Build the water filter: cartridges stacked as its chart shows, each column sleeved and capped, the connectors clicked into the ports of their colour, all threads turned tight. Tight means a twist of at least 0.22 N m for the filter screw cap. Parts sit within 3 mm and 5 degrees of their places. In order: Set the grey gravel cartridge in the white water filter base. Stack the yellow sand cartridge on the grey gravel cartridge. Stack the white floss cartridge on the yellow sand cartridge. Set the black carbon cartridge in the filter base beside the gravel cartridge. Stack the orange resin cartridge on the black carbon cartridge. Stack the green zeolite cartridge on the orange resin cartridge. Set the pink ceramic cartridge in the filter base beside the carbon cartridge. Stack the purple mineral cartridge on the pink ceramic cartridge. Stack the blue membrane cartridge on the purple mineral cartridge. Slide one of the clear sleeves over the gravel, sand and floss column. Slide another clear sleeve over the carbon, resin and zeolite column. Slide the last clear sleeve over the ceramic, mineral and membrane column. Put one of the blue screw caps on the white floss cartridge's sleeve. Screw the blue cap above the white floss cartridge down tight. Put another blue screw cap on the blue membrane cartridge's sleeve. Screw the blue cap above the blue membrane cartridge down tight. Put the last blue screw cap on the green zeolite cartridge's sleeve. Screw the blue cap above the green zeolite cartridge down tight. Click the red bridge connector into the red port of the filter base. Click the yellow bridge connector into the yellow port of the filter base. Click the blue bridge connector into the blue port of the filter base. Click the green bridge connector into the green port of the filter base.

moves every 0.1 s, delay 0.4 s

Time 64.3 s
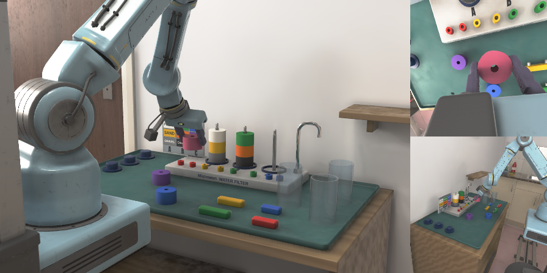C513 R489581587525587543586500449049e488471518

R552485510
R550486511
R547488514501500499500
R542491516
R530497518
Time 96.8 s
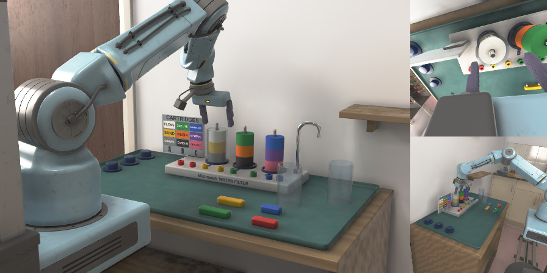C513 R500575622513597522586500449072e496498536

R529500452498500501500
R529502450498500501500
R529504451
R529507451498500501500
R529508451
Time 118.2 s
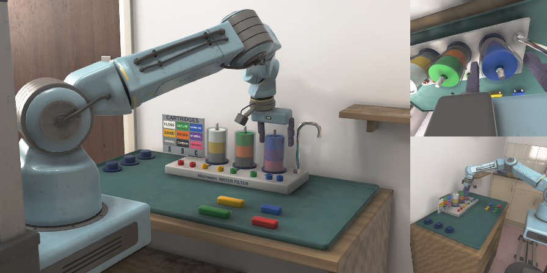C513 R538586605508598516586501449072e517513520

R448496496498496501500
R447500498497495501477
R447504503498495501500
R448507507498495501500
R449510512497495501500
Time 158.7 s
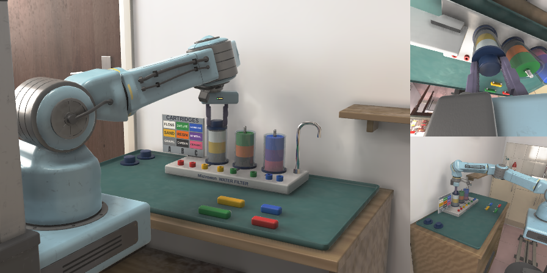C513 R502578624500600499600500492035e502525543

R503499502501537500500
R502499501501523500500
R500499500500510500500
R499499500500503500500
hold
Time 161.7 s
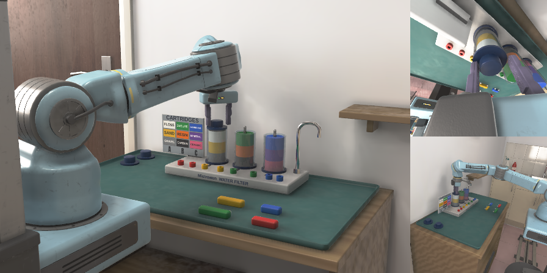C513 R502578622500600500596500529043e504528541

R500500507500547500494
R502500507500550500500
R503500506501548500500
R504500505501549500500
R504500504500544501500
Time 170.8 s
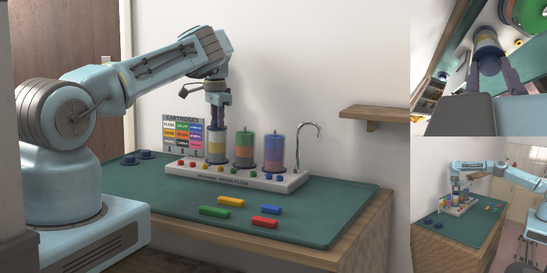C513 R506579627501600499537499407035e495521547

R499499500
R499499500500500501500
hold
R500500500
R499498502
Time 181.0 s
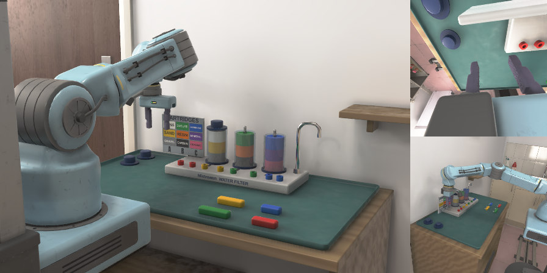C513 R455584636500600500593500463049e480522557

R482525511501489500500
R492519506
R497513503
R501506501
R501503500500500500500
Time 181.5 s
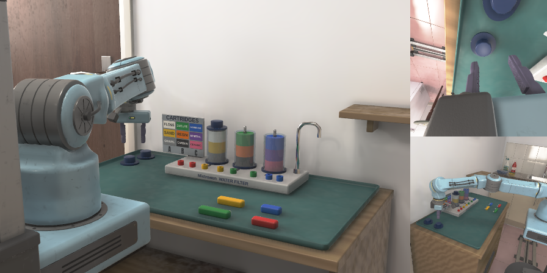C513 R436598647499600500600501502049e454538568

R500501500
hold
hold
R498505497500500499500
R496510495
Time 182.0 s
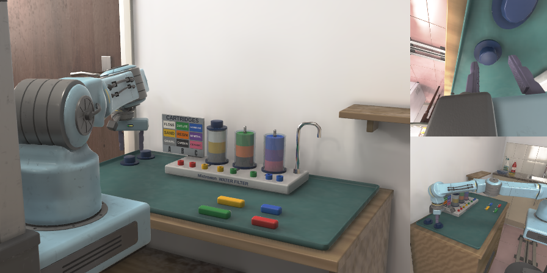C513 R435603649499600500600501504049e449543568

R496516495
R499518498
R502515500
R504508500
R504502500
hold
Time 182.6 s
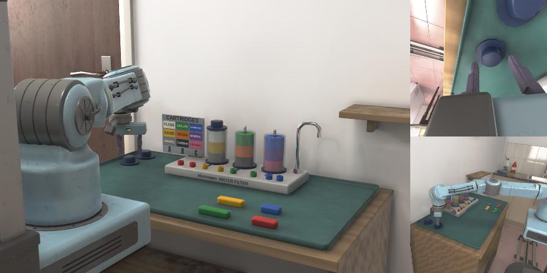C513 R434607647500600500600500504049e451544568

hold
R499500500500500500482
R500500500
hold
R501500500
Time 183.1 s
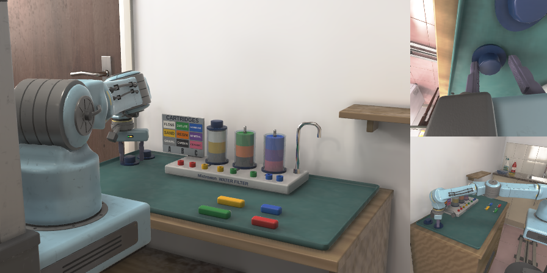C513 R435611647500600500600500504049e451547568

hold
hold
R500500500500500500494
hold
hold
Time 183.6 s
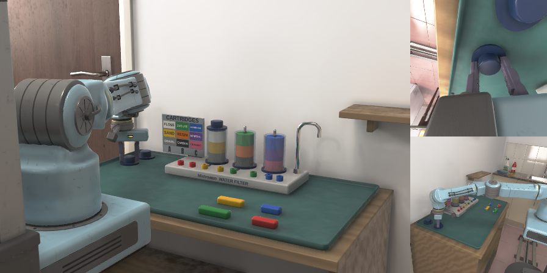C513 R435611647500600500600500504035e451547568

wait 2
R500492500
R502483499
R509471493
R518466486500499500500
R530467478
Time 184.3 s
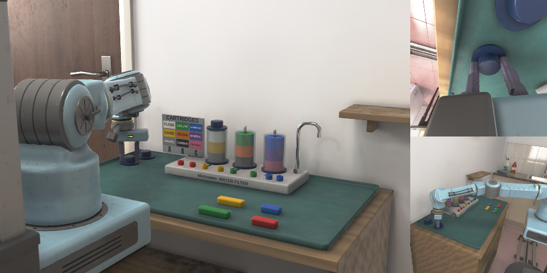C513 R435611647500600500600500504035e451547568

R537473472e557476479
R540477470499499500500
R541478469499498500500
R540478469
R541478469500499501500
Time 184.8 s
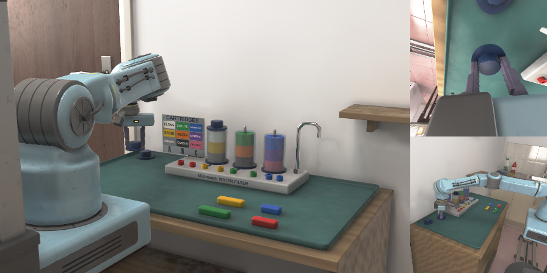C513 R442597642501600501600499505035e467535564

R540478471
R541479472500499500500e534485469
R544481472e532488469
R545484475499498500500e528492470
R548486477
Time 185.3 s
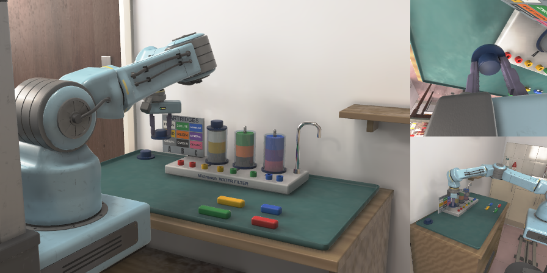C513 R464585625500600500600500507035e493523549

R549489478500499500500
R550491480500499500500
R551493483
R551494484500499499500e516505479
R551495484
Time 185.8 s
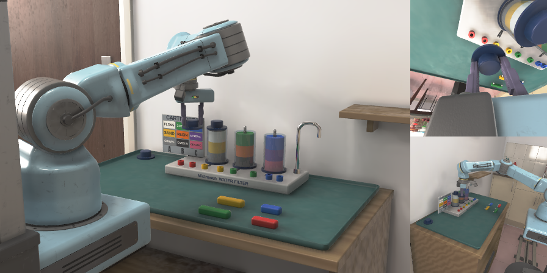C513 R488575611500600500600500509035e509517533

R551495484500499500500
R552494484
R550496487500499500500
R544498494
R530503504
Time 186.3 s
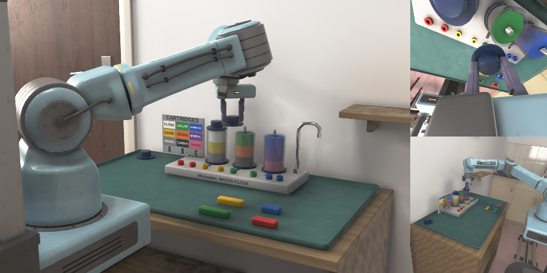C513 R515571601501600500599499511035e519518520

R517507512
R507507510
R502506505
R500504501
hold
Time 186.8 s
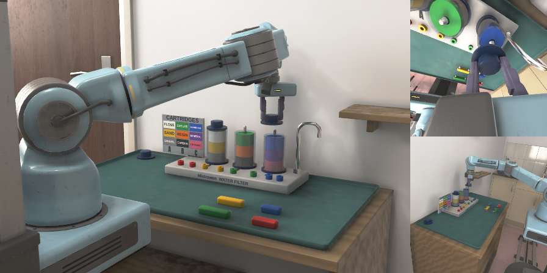C513 R539570597500600500599500512035e521521518

hold
R500500500
hold
hold
hold
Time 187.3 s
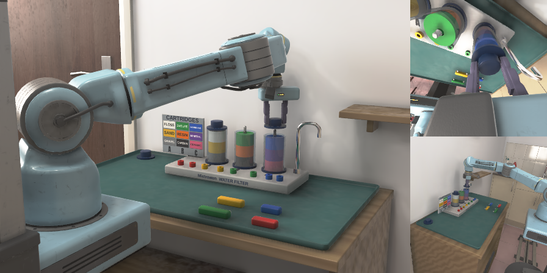C513 R541573600500600500599500512035e520523521

R500503500
R500506500
R500509500
R500510500
R499509500
R499507500e502507499
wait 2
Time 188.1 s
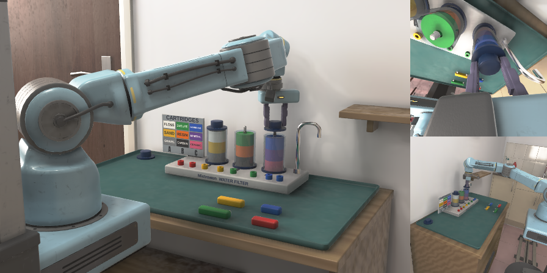C513 R541575600500600500599500512035e520525521

hold
R500501501500511500500
R500500504500524500500
R500500506500537500500
R501500507500548501500
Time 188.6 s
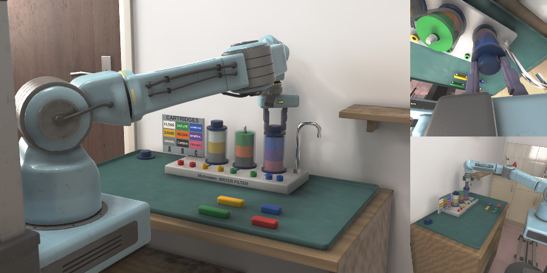C513 R541577600500600500599500512035e521527521

R503500507500552501500
R505500506500553501500
R506500505501553501500
R507500504501554500500
R507500502501553500500
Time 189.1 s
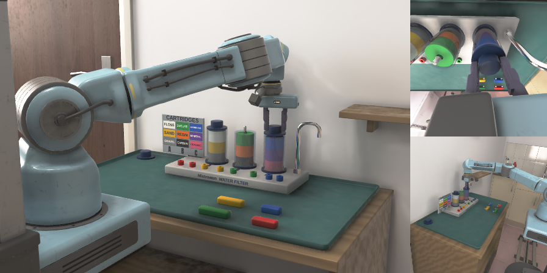C513 R541577602501600500592500461035e518523524

R508500500501553501500
R508500499501553501500
R507500497501552500500e500499500
R505500496501543500500e504501496
R504500496501532500500e505503495
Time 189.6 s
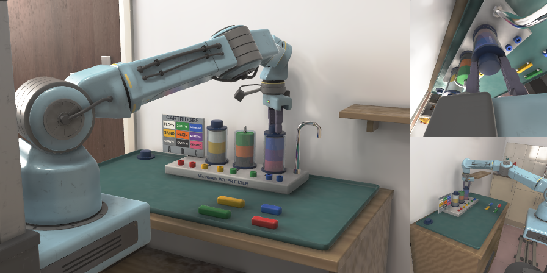C513 R545578605501600500518500402035e513520530

R502500497501517500500
hold
hold
R500500500500500500500
hold
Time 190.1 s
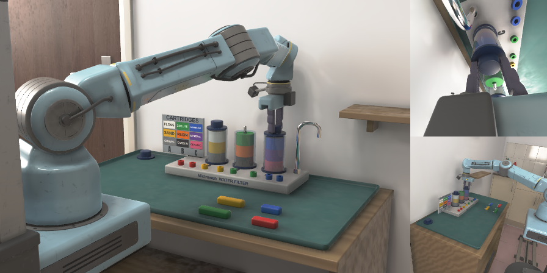C513 R548578604500600499440500420035e512521531

hold
hold
R500500500500499500517
R500500499
hold
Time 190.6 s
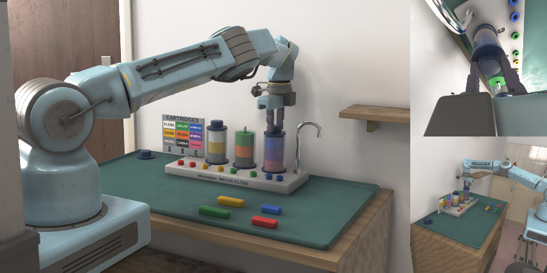C513 R548578604500600500435500424035e512521531

hold
hold
R501498501e500505500
R503497503500499500500e498509504
R502497505500490500500e496510506
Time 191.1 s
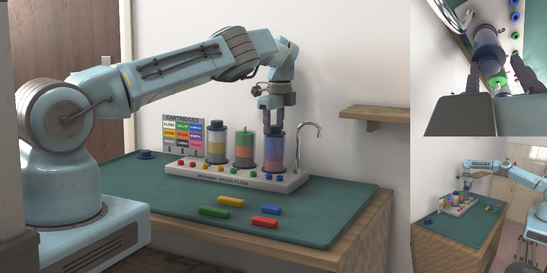C513 R548578604500600500435500424052e512521531

R498498506500479500500e497510506
R495498505500465500500
R491500504500454499500
R489500503500448499500
R488500501499447499500
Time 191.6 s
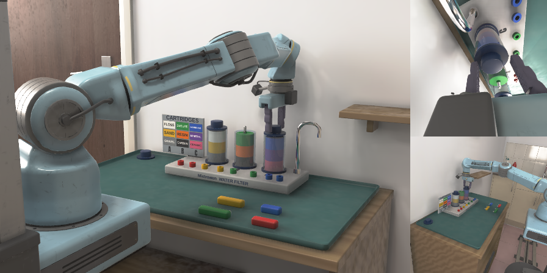C513 R549577605500600500440500420052e512524532

R488501498499446500500
R489501496500447500500
R491500493500446500500e512508485
R492500491500446500500e513511485
R493500491500447500500
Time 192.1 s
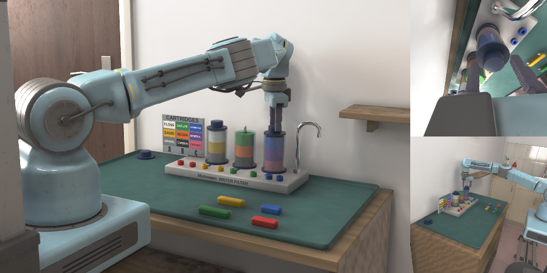C513 R544576607500600500519500402052e513526531

R495500490500447499500
R498502491500456499500
R501503492500466500500
R504503496500481500500
R506503499500493500479
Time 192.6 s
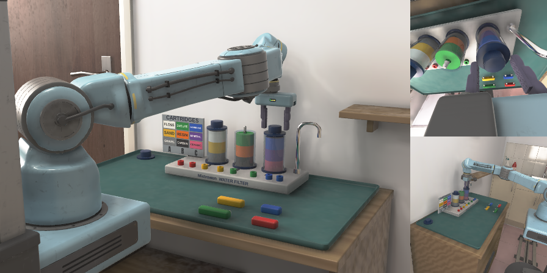C513 R539576603500600500593500463052e519530524

R505503500
R502501501500502500500
R500500502500510500500e498500502
R500499504500521500500
R500499506500535500500
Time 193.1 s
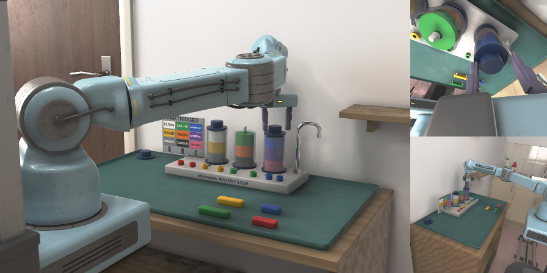C513 R540577600500600500599500515052e522534521

R501499507500546500494
R503499508500551500500e492492511
R505499507501554501500
R506499506501553501500
R507499505500554500500
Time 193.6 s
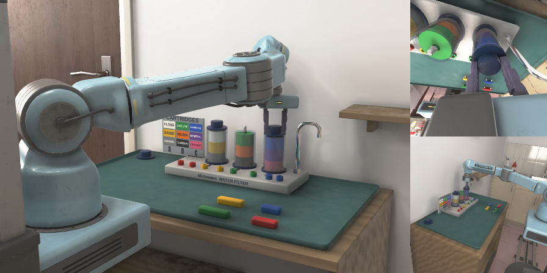C513 R541578601500600500599500484035e520532522

R508499503501553500500
R509499501501554500500
R509499499501554501500
R508499497501553500500
R507499497501544500500
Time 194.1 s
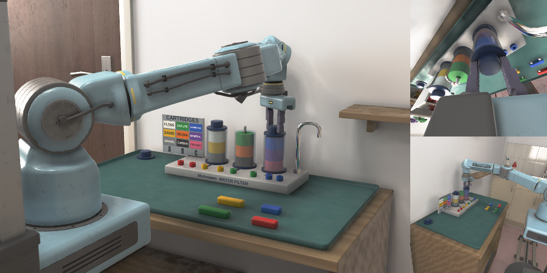C513 R543578604500600499542499409035e516527528

R505499496501534500500
R503499497501520500500
R501499498501507500500
hold
hold
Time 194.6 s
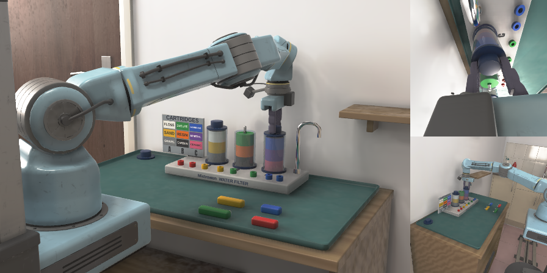C513 R547578604500600499451500413035e513524530

R500500500500500500500
hold
hold
hold
R500500499500499500517
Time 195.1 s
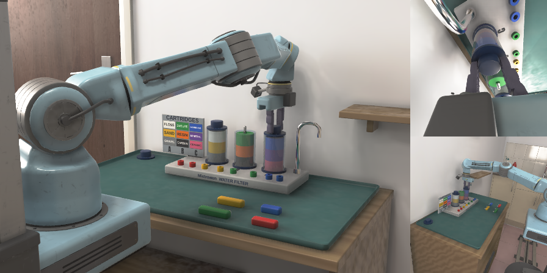C513 R548578604500600500435500424035e513523530

R500499499
hold
hold
R501498499
R502497501
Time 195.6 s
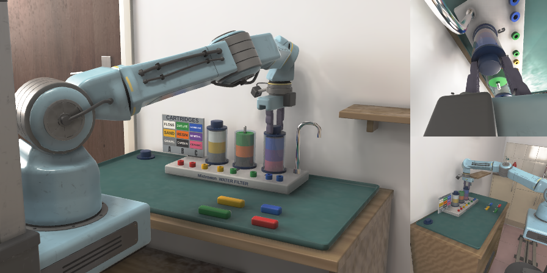C513 R548578604500600500435500424042e513523530

R502497504500497500500
R500498506500487500500
R498498506500475500500
R494499505500461499500
R490500505500451499500
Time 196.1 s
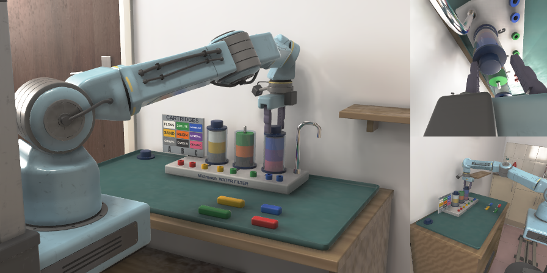C513 R549577604500600500436500423052e513523531

R489500502500448500500
R488500499499447500500
R489500497500446499500
R489500495500446499500
R490501493500447500500
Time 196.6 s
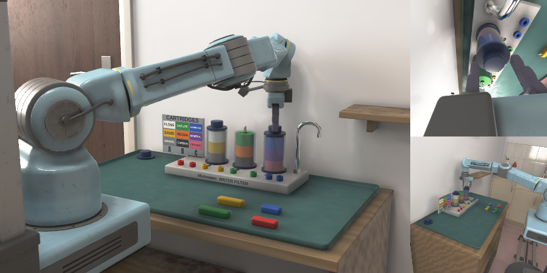C513 R546576607500600500495500400052e511525533

R491501491499446500500e512510486
R495500490499447500500e511514486
R497500489500448500500
R499502491500460500500
R502503494500471500500
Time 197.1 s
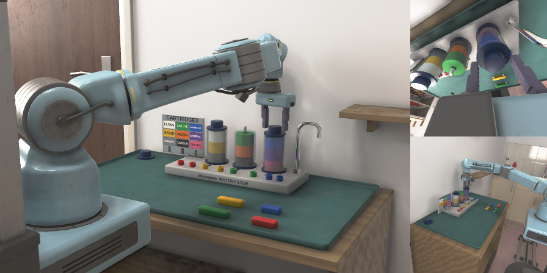C513 R540576604500600500581500441052e516526527

R504503498500484500500
R506503500500496500479
hold
R501501501500504500500
R500500502500513500500
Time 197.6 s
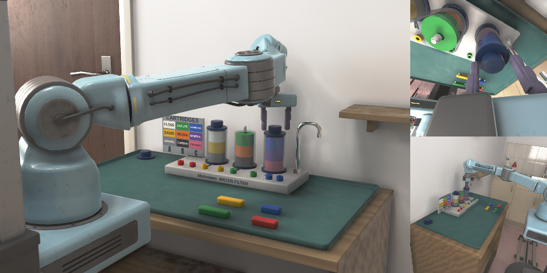C513 R539577600500600500599500513052e521532521

R500500504500524500500
R501500506500538500500
R502500507500549500494e492491508
R504500507501553500500e493492509
R505500506501554500500e493492510
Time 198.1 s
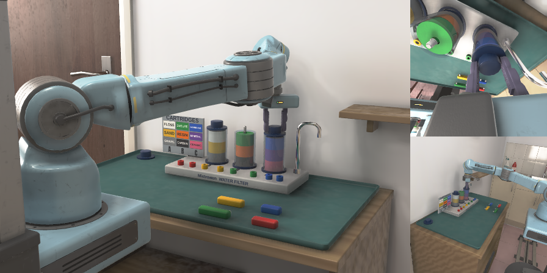C513 R541578601500600500600500501035e521532522

R506500505500554500500e492494510
R507500504500553501500e492495509
R508500502501553501500
R508500501501554500500
R508500499501553500500
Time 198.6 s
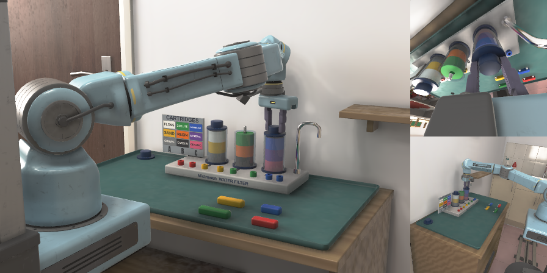C513 R543578604501600500561500421035e517527526

R507500497501550500500
R506500497501541500500
R504500497501531500500
R502500498501516500500
hold
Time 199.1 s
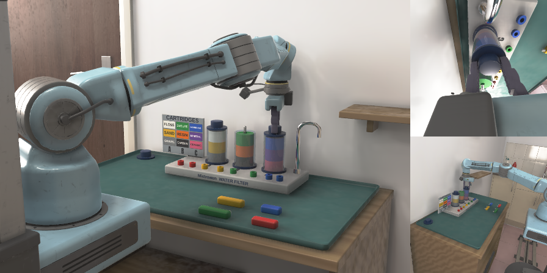C513 R547578604500600499468500405035e514524530

hold
R500500500500500500500
hold
hold
hold
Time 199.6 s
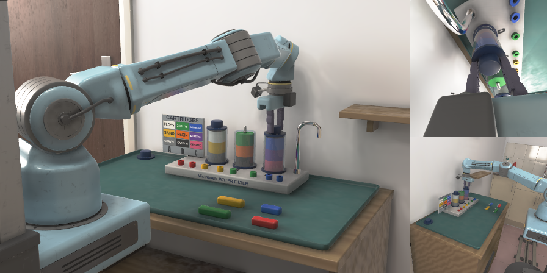C513 R548578604500600500435500424035e513522530

R500500500500499500517
hold
hold
R500499499501500500500
hold
R501498501
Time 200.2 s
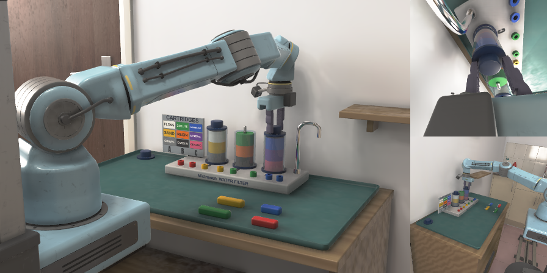C513 R548578604500600499436500424044e513523530

R502497503500499500500
R501497506500490500500
R499498506499478499500
R495499506499464499500
R490500505500452500500
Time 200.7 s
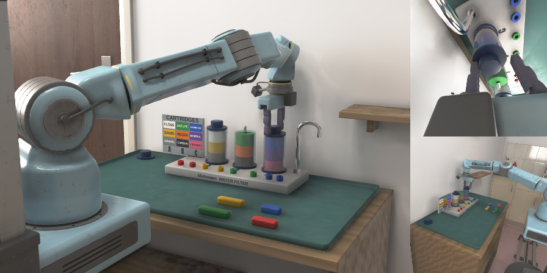C513 R549577604500600500436500423052e513522530

R488500503500447500500
R488500499500446499500
R489500497500447499500
R490500495499447500500
R491500494499447500500
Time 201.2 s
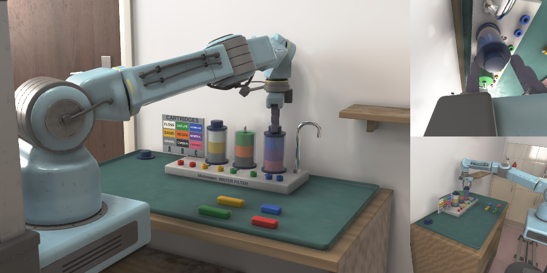C513 R546577607500600500491500400052e511525533

R491500492500447500500e512508486
R494500490500448500500e512510484
R496500489500448500500e512513486
R498502491500456500500e509512489
R501504493500468499500
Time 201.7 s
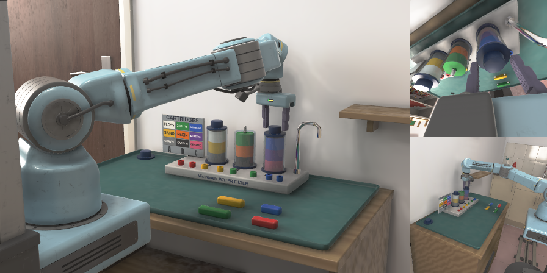C513 R540576605500600500579500439052e516526527

R504504497500482500500
R506502500500494500478
R504502500500500500500
R502501500500503500500
R501500502500512500500
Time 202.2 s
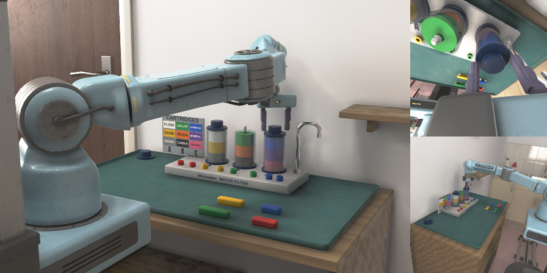C513 R539577600501600500599499513052e521531521

R501500504500522500500
R501500506500535500500
R502500507500547500494
R504500508500554500500e491492510
R505500507500554500500
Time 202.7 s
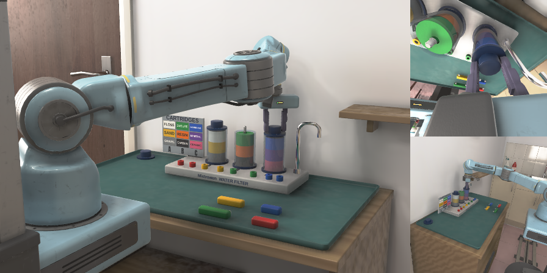C513 R541578600500600500600500503035e521532521

R506500506501553500500
R507500505501554500500
R508500503501553501500
R509500501501553501500
R508500499501553500500
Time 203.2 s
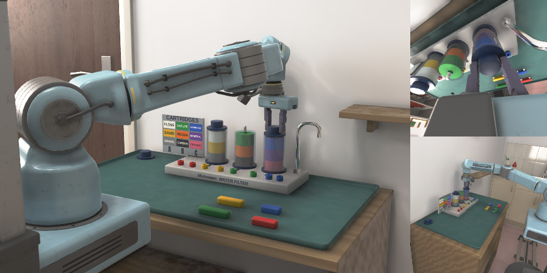C513 R543578604501600500565499424035e517527526

R508500498501552500500
R506499497501543500500
R505499497501533500500
R503499498501519500500
hold
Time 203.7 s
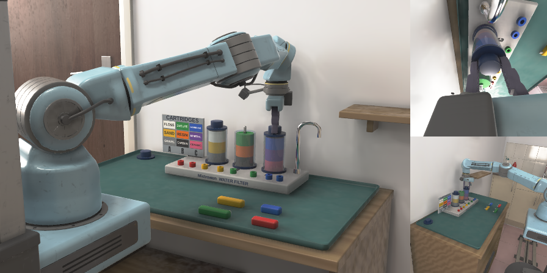C513 R547578605500600499472499404035e513524530

hold
R500499500501500499517
hold
hold
hold
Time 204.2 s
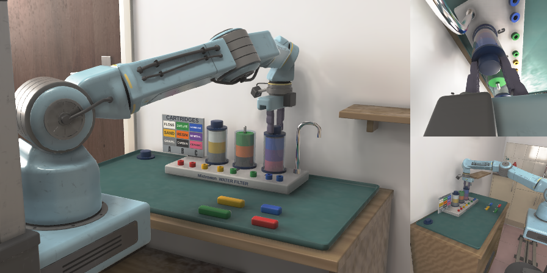C513 R548578604500600499436499423035e513522531

hold
R501498501
R503496503500499500500
R501497505500490500500
R498498506500478500500
R495499505500464500500
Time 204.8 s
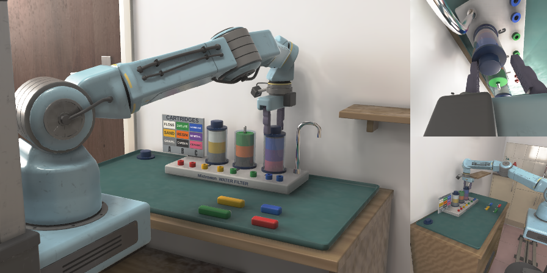C513 R548578604501600500435501424052e513521530

R491500505500452499500
R489500503500448499500
R488500500499447499500e507504492
R489500497499447499500e510506489
R490500496500448499500
